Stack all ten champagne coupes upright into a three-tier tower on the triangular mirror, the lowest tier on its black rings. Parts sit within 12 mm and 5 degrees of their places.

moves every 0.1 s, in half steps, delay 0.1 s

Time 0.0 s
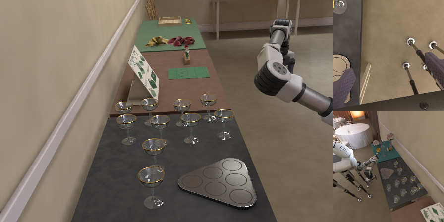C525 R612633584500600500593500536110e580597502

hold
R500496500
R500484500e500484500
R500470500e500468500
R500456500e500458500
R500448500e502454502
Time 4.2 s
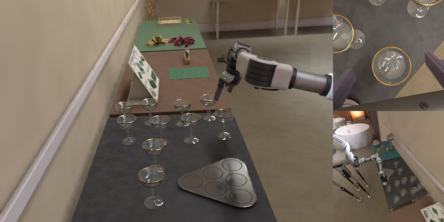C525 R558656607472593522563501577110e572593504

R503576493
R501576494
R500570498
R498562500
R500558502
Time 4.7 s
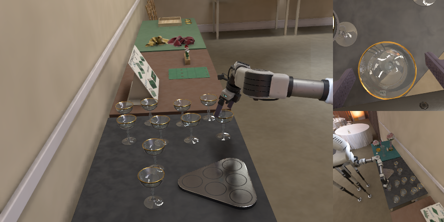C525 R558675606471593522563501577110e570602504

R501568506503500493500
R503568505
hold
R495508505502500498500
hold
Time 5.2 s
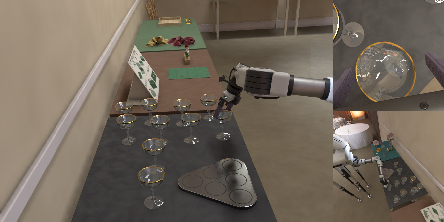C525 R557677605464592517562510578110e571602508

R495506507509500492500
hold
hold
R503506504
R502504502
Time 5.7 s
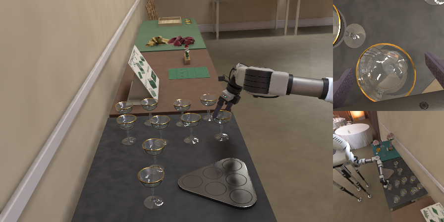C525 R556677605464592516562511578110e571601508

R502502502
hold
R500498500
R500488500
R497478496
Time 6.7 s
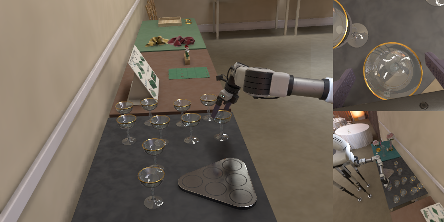C525 R554676603466592518562508578110e571601505

R500532500
R500532500
R500528500
hold
R502504500
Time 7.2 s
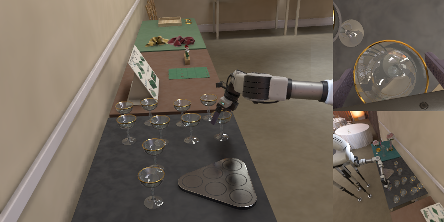C525 R554684603466592518562508578110e570606506

hold
hold
hold
R500500500500500500475
hold
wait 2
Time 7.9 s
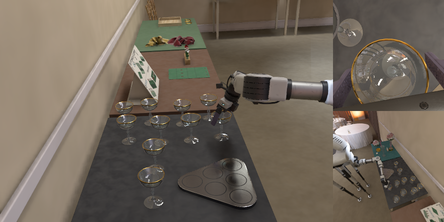C525 R554684603466592518562508578099e570606506

hold
hold
hold
R497484496
R496458491
R489440467500498500500
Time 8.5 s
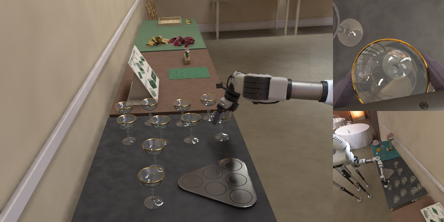C525 R554684603466592518562508578093e570605505

R480440433500496500500
R473448407500494500500
R471458398500494500500
R471464394500494500500
R470470392500494498500
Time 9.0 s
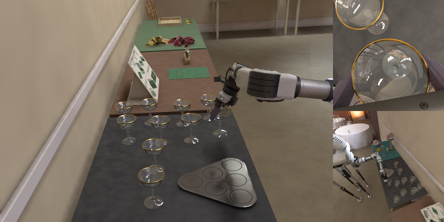C525 R549669585465592517559508580093e570596486

R468472392500494498500
R468476392498494500500
R468478392498494500500
R468480392500496500500
R469486394500496500500
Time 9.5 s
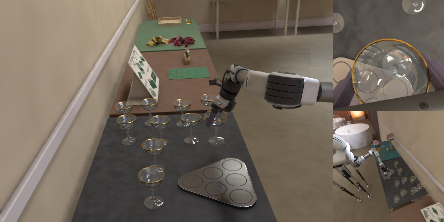C525 R540662553464592515555508583093e580590454

R469490398500494500500
R475494415
R483498434500496500500
R490500461
R495500485
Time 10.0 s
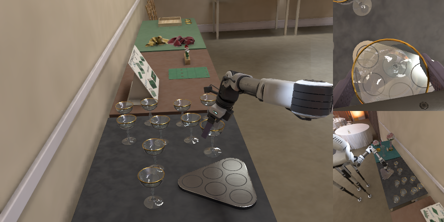C525 R534660531463592514552508585093e588589440

hold
hold
R502502500
R503516495
R505534493
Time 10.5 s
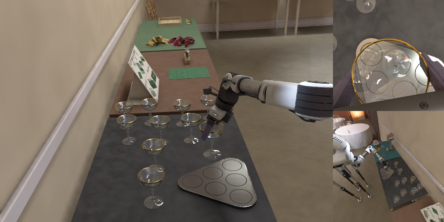C525 R533661529463592514551508585093e589589439

R505548493
R503556495
R502554498
R500548500498500498500
R500540500
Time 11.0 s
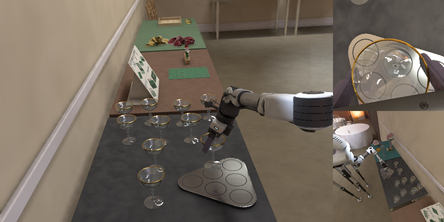C525 R534674528464592513551508585093e588596438

R502532500500500500500
R502522500
R500514500
hold
R500502500
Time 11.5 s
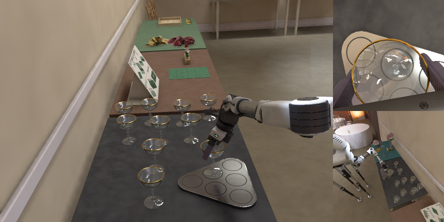C525 R534681528464592513551508585093e586600439

hold
hold
R500500500500500500517
hold
hold
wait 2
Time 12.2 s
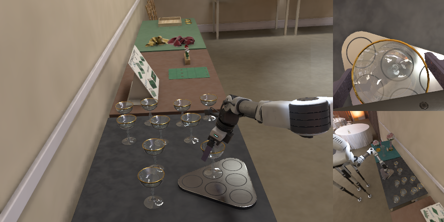C525 R534681528464592513551508585110e586600439

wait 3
R500470500
R499442504
R496432529e494460520
R490442561502498498500e475468548
R483462589
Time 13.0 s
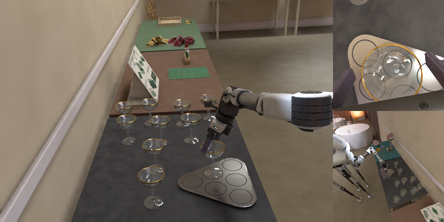C525 R534671530463592513551508585110e586595441

R478480602504498497500
R479492608
R479498608504496499500
R479500608504496499500
R479502608
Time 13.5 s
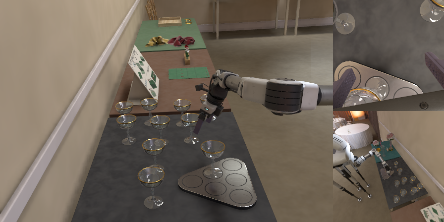C525 R528666557465593515550505587110e575595463

R479504610504498499500
R479504608504498499500
R480508604504498499500
R481510598
R484512581502498500500
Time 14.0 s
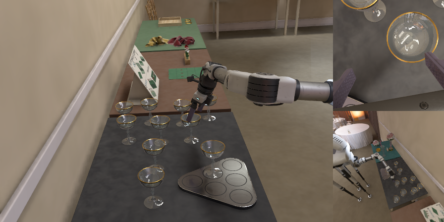C525 R523667586467593516548501588110e570600491

R489512557
R493506528502498502500
R496502509
R498500500
hold
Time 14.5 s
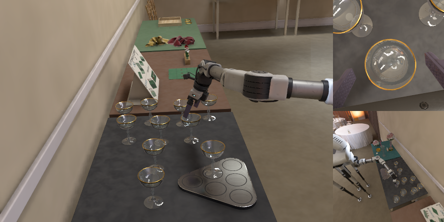C525 R520669599467593517546500589110e570604504

hold
hold
hold
R500500498
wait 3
R495524503
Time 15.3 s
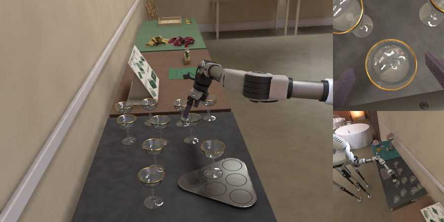C525 R520669599467593517546500589110e570604504

R491548506
R491560506
R495554503
R496544499
R498532500
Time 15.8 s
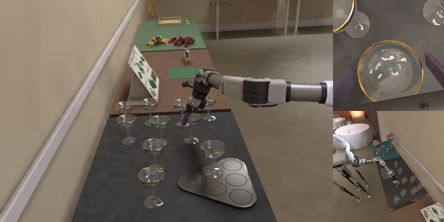C525 R518680600467593517546500589110e570610507

R500518500
R500506500
hold
hold
R500500500500500500475
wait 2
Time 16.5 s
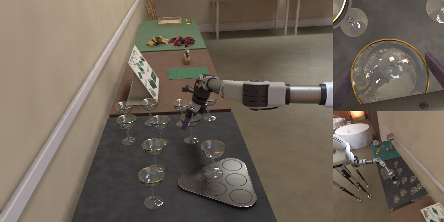C525 R518684600467593517546500589110e570612507

hold
hold
hold
R502488500
R507466496
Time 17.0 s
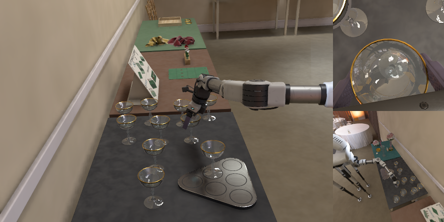C525 R518684600467593517546500589093e570612507

R528452486500498500500
R559456468500494500500
R580470453500492500500
R589482443500494500500
R587490438500494498500
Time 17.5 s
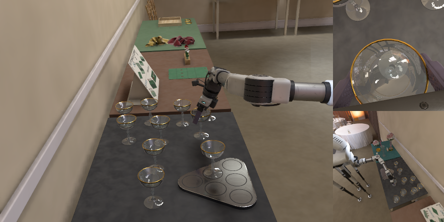C525 R531675592465592516543500591093e569604497

R584494430500492498500
R578494423500492498500
R571492418500492498500
R564492412500492498500
R557494407500492500500
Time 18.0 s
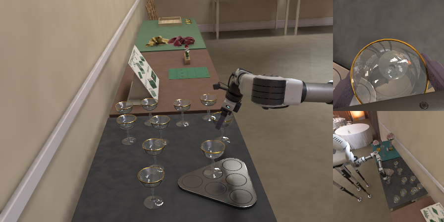C525 R552673572465593514536499593093e571598478

R547496401498492500500
R539496398498494498500e533474410
R528496394500494498500
R519496392500492498500
R511496392500492500500
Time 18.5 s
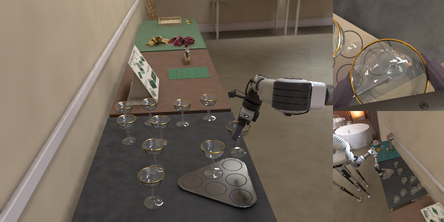C525 R563672545464593512531500595093e579592454

R503498391500492500500
R495498395500492498500
R491498404500494498500
R488498419498494500500
R489500437
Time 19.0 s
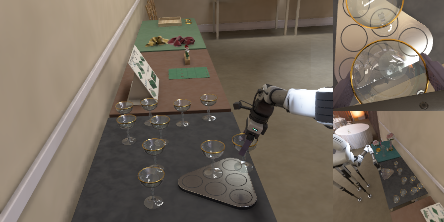C525 R563671518464593510524499597093e597589429

R492500459e534490475
R496500482500498500500e515492491
hold
hold
hold
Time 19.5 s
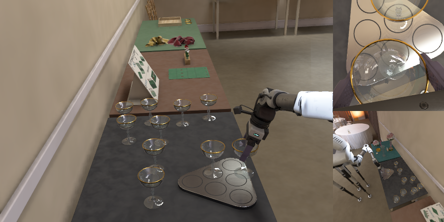C525 R561671511463593508522500597093e605588423

hold
R491510506
R480520512
R477526517
R478528515
R484526511
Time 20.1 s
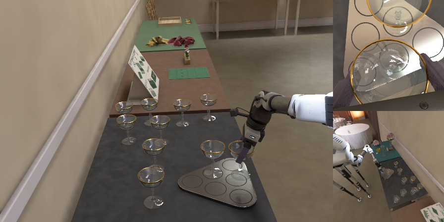C525 R558675513464593508522500597093e601591425

R489522506
R495518503
R498512502
R500506500
hold
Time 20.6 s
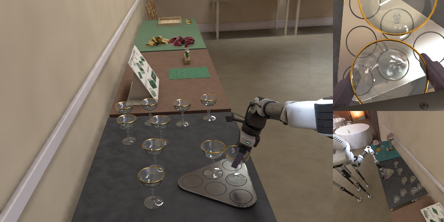C525 R555681515463593508522500597093e597595427

hold
R500502500500500500517
hold
hold
hold
hold
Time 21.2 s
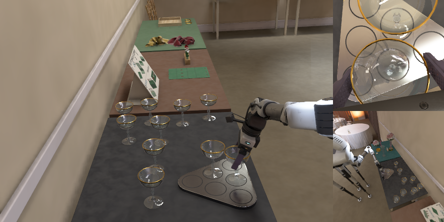C525 R555681515463593508522500597110e597595427

hold
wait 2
R500478500
R500456500
R500438500
R500434500
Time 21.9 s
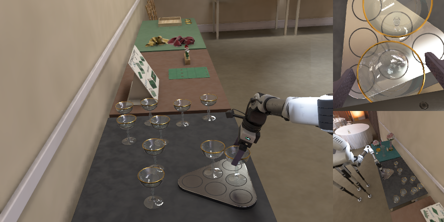C525 R555675515463593509522500597110e598593427

R500442500e516460499
R500458500e513468502
R500478500
hold
hold
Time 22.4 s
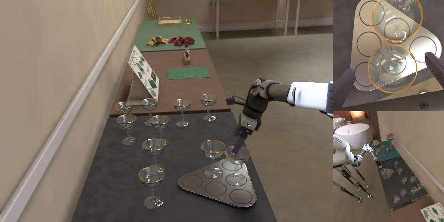C525 R555664515463593508522500597110e602584427

R500500500
hold
B500499501
B501496502
B501492503
B501489503
B502486504
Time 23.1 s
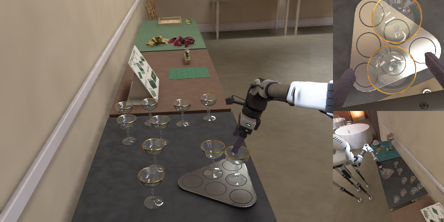C525 R555664516463593508522500598110e602584428

B503483505
B503480506
B503477507
B504474508
B504472509
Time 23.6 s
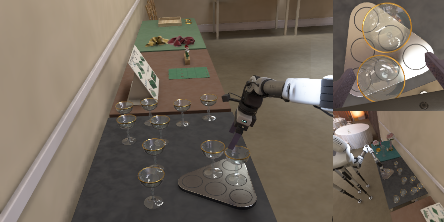C525 R552664523463593508520500598110e602584435

B504470510
B505467510
B505465511
B506463511
B506461512
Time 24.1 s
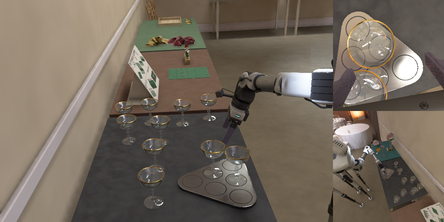C525 R548664534463593506516500599110e601584447

B506460512
B506458513
B507457513
B507456514
B507455514
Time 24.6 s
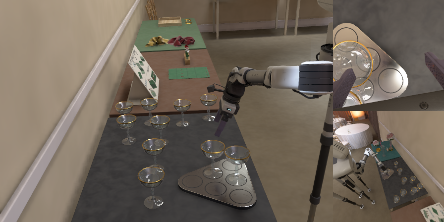C525 R542664548463593504511500599110e599584464

B507455514
B507455514
B507454514
B507454515
B506455514
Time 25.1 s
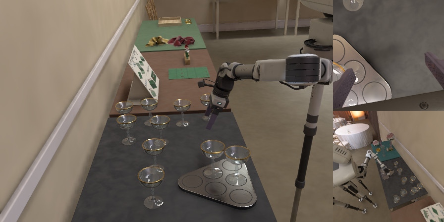C525 R533664564462593502505500600110e595584485

B506455514
B507456514
B507457514
B506458513
B506459512
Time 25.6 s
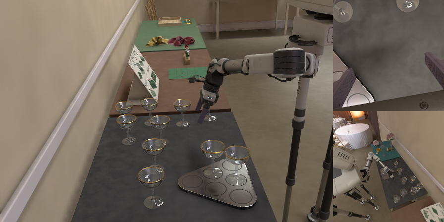C525 R526664576462593500501500600110e591584499

B506461512
B506463511
B505465511
B505468510
B504470510
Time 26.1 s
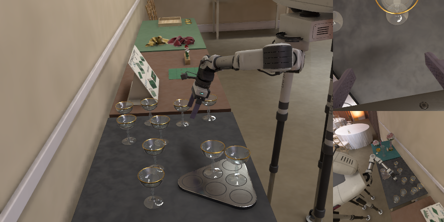C525 R519664588462593499496500600110e587584514

B504472509
B504474508
B503477507
B503480506
B502483505
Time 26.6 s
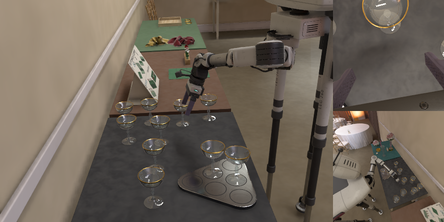C525 R513664595462593497493500600110e584584524

B502486504
B502489503
B501492502
B500496502
hold
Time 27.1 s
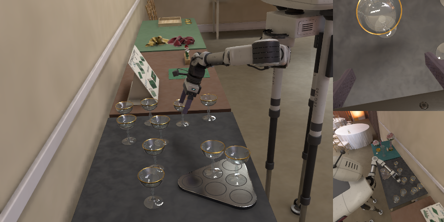C525 R511664599463593497492500600110e582584529

hold
hold
hold
hold
hold
R477502498500496500500
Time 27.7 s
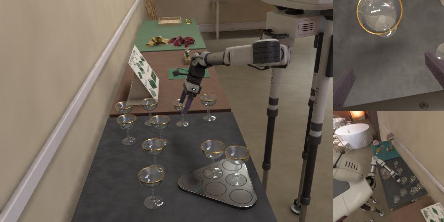C525 R511664599462593497492500600110e582584529

R453504497500492498500
R430508498501488496500
R418512496501486496500
R417516494500486498500
R424516495500486498500
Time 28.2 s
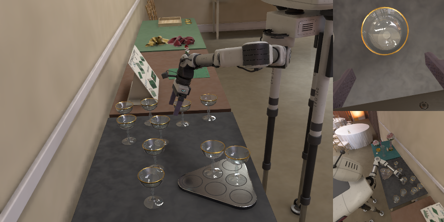C525 R497665598465594495484500599110e572587533

R440514496500488498500
R457512498500492500500
R477506498
R492502500
R498500500500500500500
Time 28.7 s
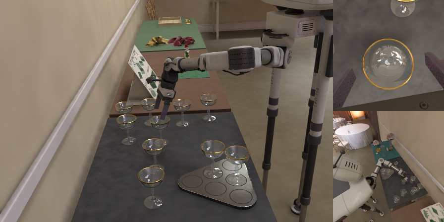C525 R483669597467594492475500597110e563591538

R500500500
hold
R502504500
R499524496
R496546493
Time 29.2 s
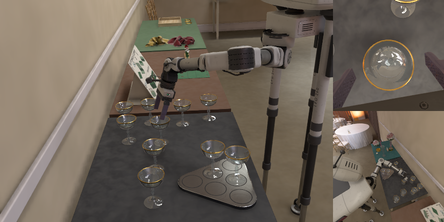C525 R483669597467594492475500597110e563591538

R495558495
R495558497
R496546499
R498534500
R500518500
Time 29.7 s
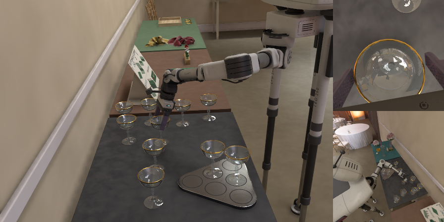C525 R482682596467594492475500597110e560599538

hold
hold
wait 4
R500500502
hold
hold
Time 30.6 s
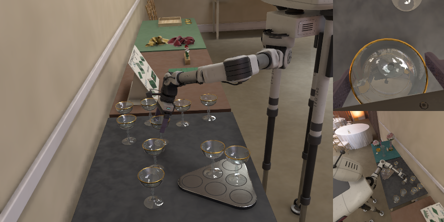C525 R482685596467594492475500597110e560600539

hold
R500500500500500500475
hold
hold
hold
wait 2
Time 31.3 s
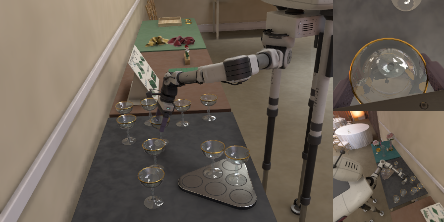C525 R482685596467594492475500597091e560600539

R500486498
R503462495500498500500
R517442482500494500500
R537432462500490500500
R550432443500488500500
